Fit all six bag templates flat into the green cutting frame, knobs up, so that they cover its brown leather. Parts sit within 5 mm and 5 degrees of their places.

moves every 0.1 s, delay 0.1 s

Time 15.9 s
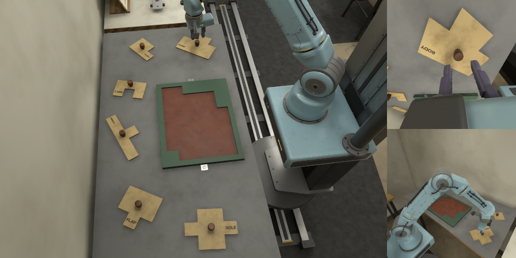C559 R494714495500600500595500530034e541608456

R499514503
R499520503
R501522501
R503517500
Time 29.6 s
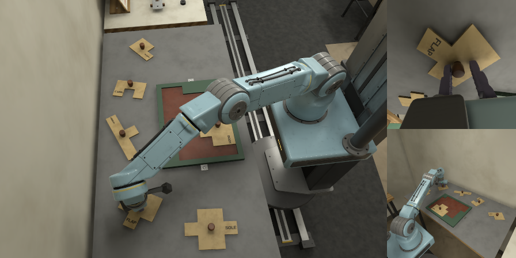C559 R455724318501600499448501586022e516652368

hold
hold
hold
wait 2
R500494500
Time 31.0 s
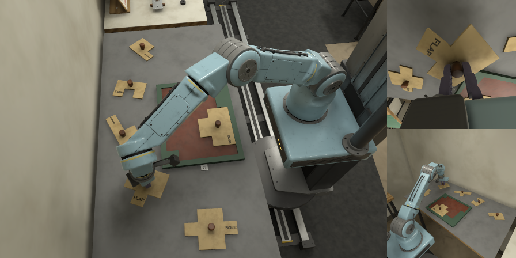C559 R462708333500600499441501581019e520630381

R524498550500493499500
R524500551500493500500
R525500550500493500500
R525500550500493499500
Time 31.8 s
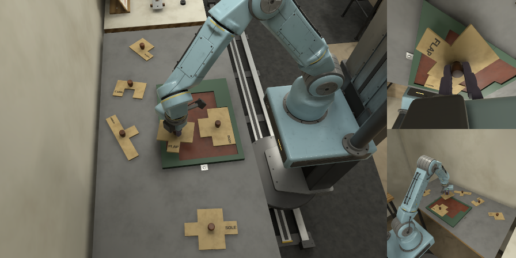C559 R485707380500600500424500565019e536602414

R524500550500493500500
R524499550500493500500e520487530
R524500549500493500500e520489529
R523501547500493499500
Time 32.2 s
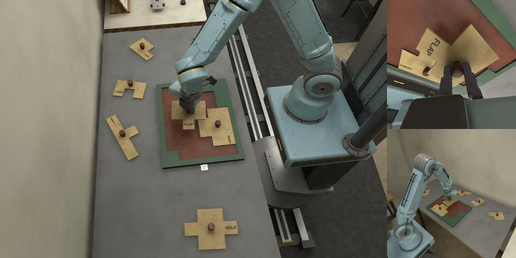C559 R494707399500600499418500558019e543597424

R520503540501494499500
R515509531501495500500
R511516522500497500500
R506521512500498500500
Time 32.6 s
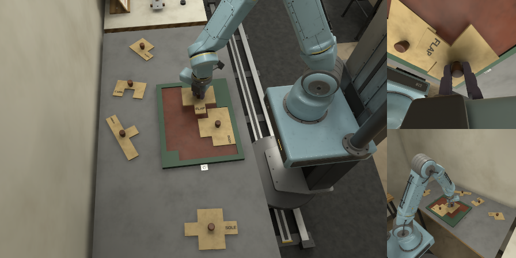C559 R502711416500600500414500550019e548595434

R502522506
R501514502
hold
hold
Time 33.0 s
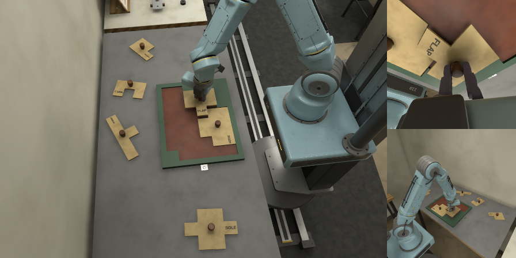C559 R503717418500600500413500549019e544598434

hold
R499502499
R499504498
R499505499
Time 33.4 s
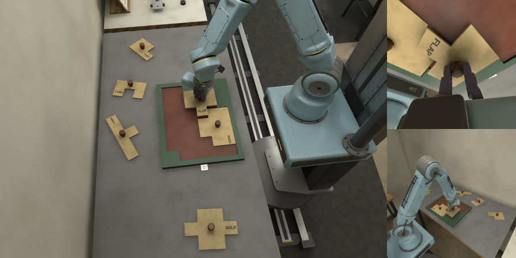C559 R503718418500600500413500549019e543598434

R500505500
R500505500
R500505499
R501505500
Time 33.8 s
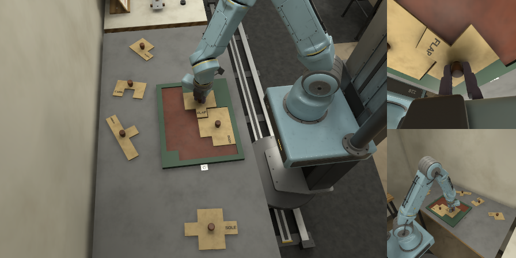C559 R503721417500600500413500549019e542600434

R502504501
R501502501
hold
hold
R500500500500500500514
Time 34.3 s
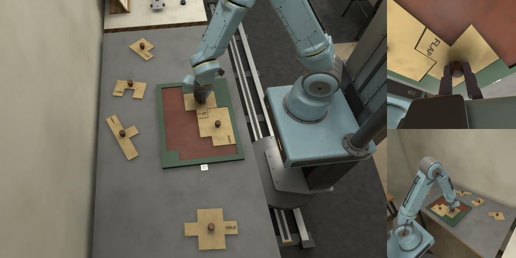C559 R503722418500600500413500549019e541600434

hold
hold
hold
hold
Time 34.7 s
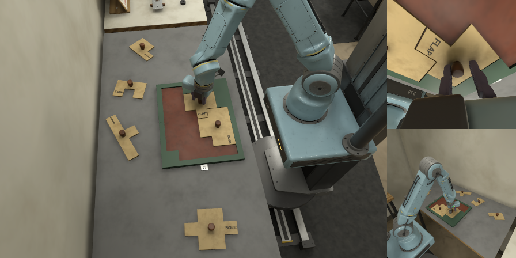C559 R503722418500600500413500549033e541600434

hold
R501498500
R503493499
R503485499
R500477501
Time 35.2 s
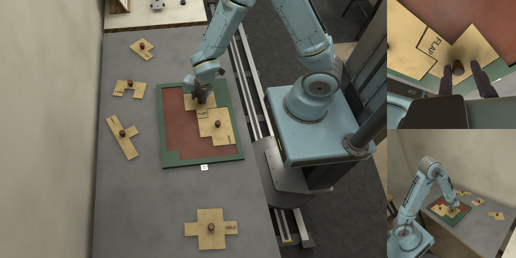C559 R504720417500600500413500549034e544598434

R493476507
R485481517
R477488529500499499500
R470494537
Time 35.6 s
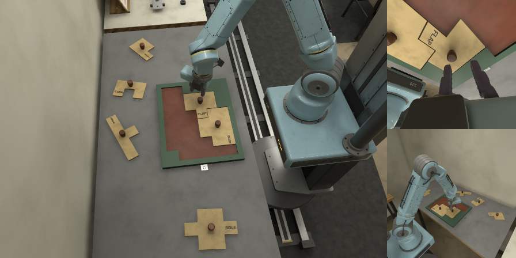C559 R501711421500600500413500549034e549596436

R465498542
R464500544500499500500
R465500544
R465500543
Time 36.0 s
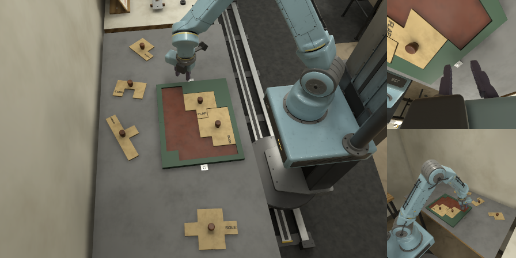C559 R484709441501600499412501548034e542604449

R465500543
R465501543501499501500
R465501542
R464500543500499500500
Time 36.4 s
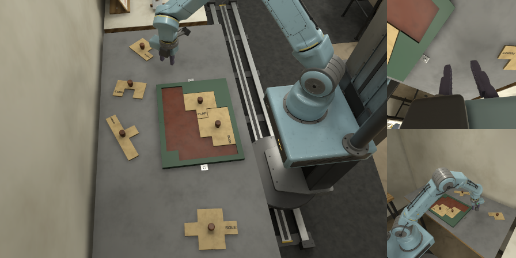C559 R470709457501600499412501547034e537611456

R464502544500499500500
R465505543
R467508540501499500500
R470511536
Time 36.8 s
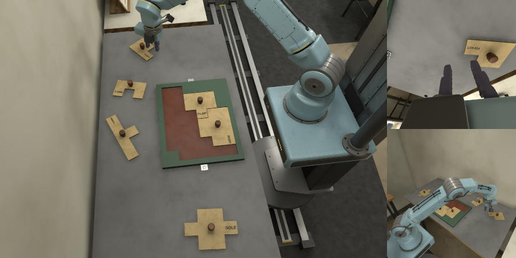C559 R453711479501600499411501546034e525631465

R476512528
R484511519
R490507510
R496503504
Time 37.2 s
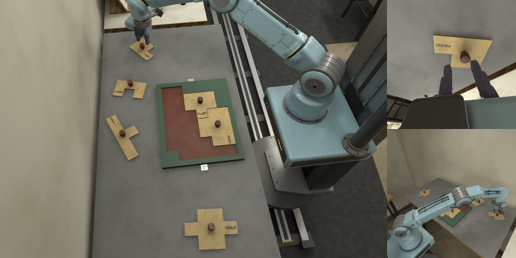C559 R443715490501600500411501545034e518645466

hold
R500499500
hold
hold
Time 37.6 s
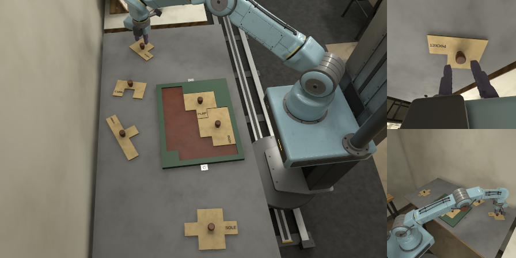C559 R443716490500600500411501545034e518645466

R499505500
R497511500499500500500
R497516500
R498517500
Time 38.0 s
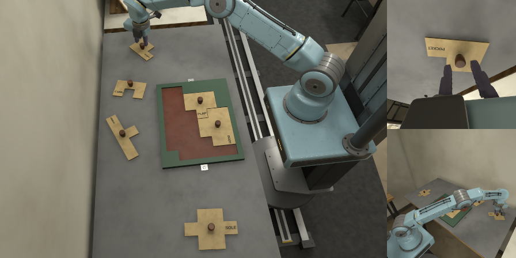C559 R442719490501600499411501545034e517647466

R497514501
R496509502
hold
R499501501
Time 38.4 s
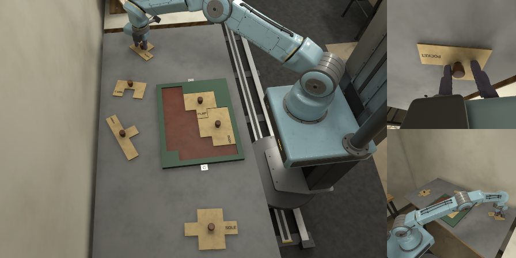C559 R441724491501600499411501545034e516652467

R499499500500500501476
R500500500
hold
hold
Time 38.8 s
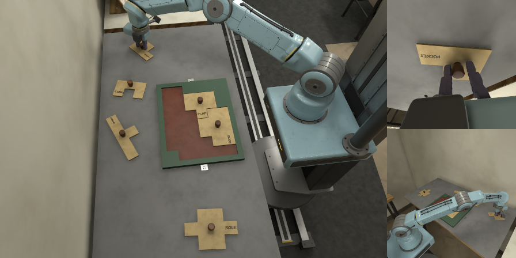C559 R441724491500600499411500545020e516652467

hold
hold
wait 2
R500494500
R500486499
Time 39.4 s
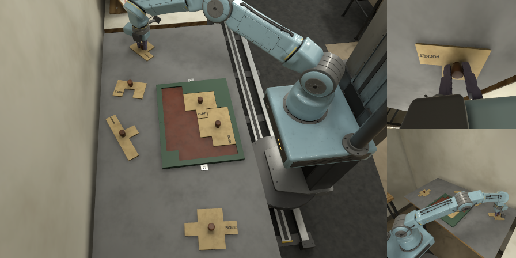C559 R441724491500600499411500545019e516652467

R502476496500501500500
R505471490500503500500e508477499
R510471480500506500500e513466495
R515476470500509500500e515459490
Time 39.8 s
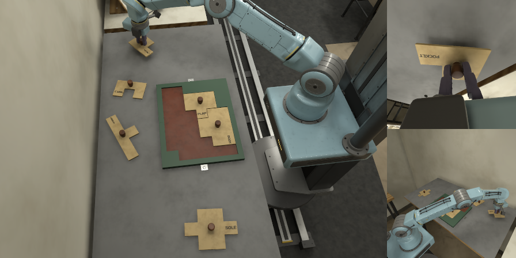C559 R442713488500600499412500548019e520641465

R519485459500511500500e517457486
R523492452500513500500e517458483
R525496448500514500500
R525498447500514500500
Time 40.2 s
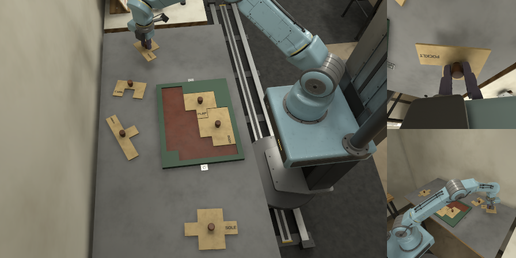C559 R450708472499600499421500561019e525627460

R525500448499514499500
R525500448499514499500
R525500449500514500500
R524500449500514500500
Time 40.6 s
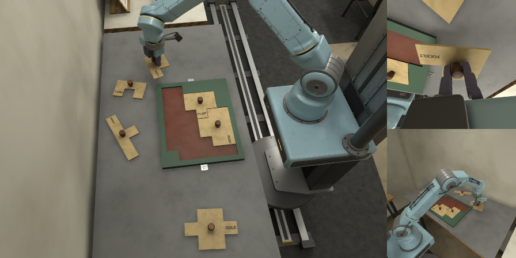C559 R461708449500600499436500576019e531614449

R522501453500513500500
R520504458500512499500
R515510469500509499500
R510516479500506500500
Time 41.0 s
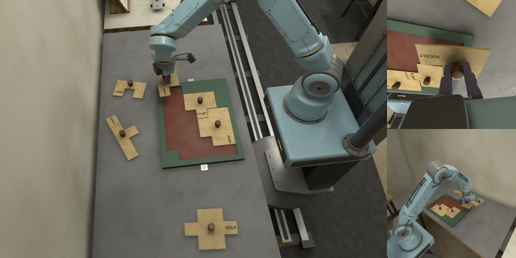C559 R472709427500600500454500589019e534606435

R506521488499504500500
R502521495
R500513498
R500504500
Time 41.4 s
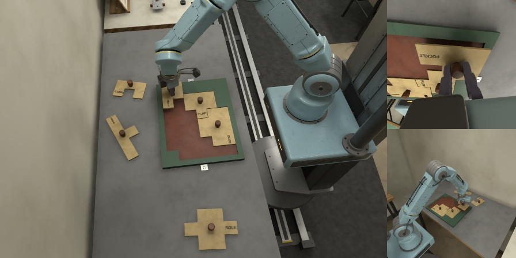C559 R474717422500600499458501591019e531609434

hold
hold
R501502500
R501504499
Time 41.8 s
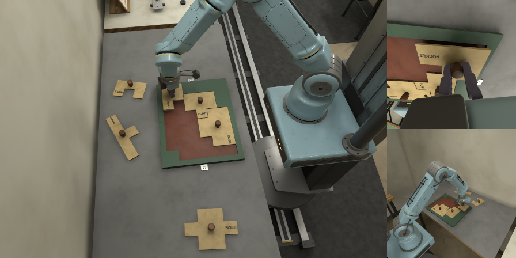C559 R474718422500600499458501591019e531609434

R500505499
R500505500
R501505501
R500506500
